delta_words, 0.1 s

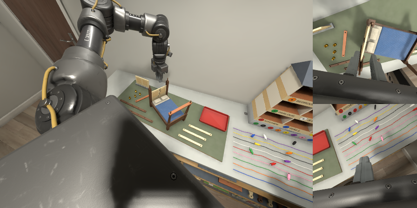R 538 437 -1, 37 82 44, 76 1 -65, 0. L 17 473 556, 0 100 0, 52 0 -86, 25. Base. Head 46 53. Camera 1532, 0 80 60, 100 0 0

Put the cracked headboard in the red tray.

R right 0 open 1 L left 1 down 4 B500500500
